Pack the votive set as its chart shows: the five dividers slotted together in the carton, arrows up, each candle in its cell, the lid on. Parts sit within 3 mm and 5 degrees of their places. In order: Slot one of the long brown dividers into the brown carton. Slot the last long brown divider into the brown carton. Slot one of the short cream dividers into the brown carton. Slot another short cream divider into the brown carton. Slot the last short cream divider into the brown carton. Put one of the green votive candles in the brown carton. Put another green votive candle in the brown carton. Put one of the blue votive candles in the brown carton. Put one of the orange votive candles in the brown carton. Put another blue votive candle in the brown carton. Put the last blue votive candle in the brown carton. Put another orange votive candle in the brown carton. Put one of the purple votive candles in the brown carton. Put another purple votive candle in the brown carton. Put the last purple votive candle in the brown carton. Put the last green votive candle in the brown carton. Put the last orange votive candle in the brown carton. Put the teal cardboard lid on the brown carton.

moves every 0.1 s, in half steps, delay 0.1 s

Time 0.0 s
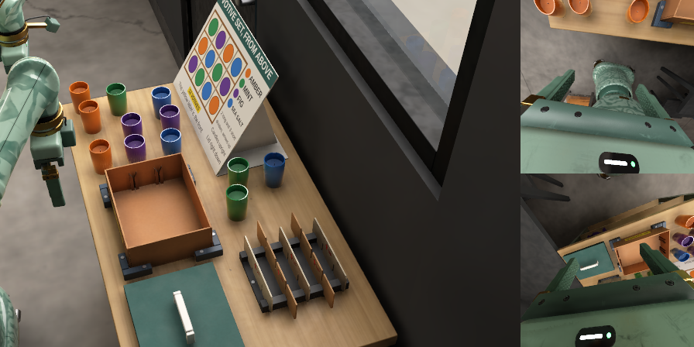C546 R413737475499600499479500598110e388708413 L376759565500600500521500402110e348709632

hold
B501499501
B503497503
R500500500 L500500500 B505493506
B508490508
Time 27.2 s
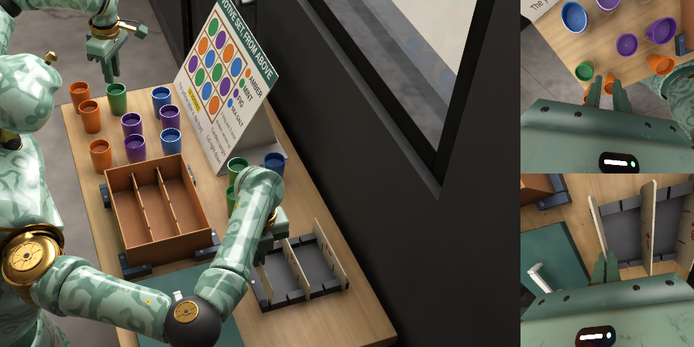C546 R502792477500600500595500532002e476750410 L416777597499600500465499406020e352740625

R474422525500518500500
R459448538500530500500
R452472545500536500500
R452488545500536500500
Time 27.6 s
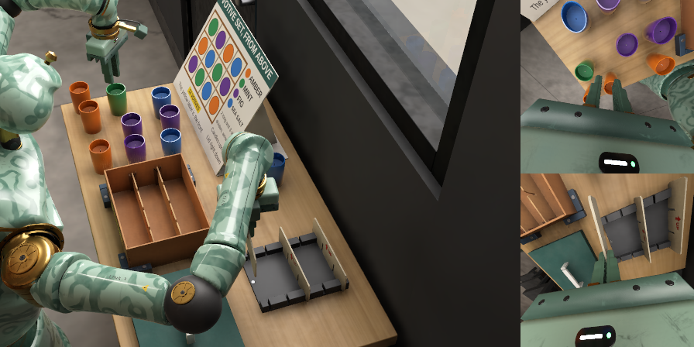C546 R494780484500600500599500513002e478744416 L416777597499600500465499406020e352740625

R450496544501536501500
R450498544501536501500
R450498544500536500500
R449498545500536500500
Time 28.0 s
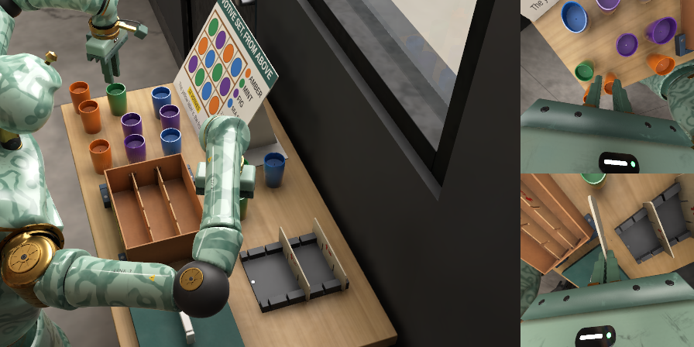C546 R484780494500600499599500485002e480744424 L417777597499600500465499406020e353740625

R449500545501538501500
R450500544501538501500e513516551
R450500544500536500500
R449498545500536500500
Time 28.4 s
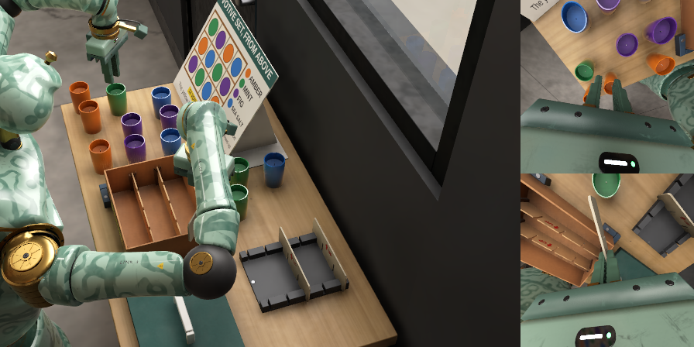C546 R473780503500600499591500458002e483747435 L417777597499600500465499406020e352740625

R450498544501536501500
R450500544501536501500
R450500544500536500500
R450498544500536500500
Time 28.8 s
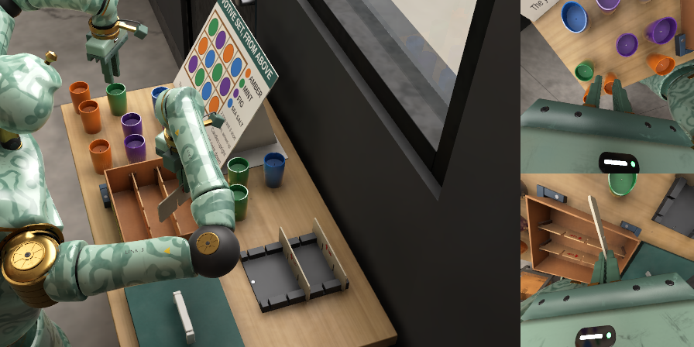C546 R461780514500600499574499433002e483748448 L417777597499600500465499406020e353740625

R450498544500538500500
R450498544500538500500
R450500544501536501500
R450502544501536501500e487504557
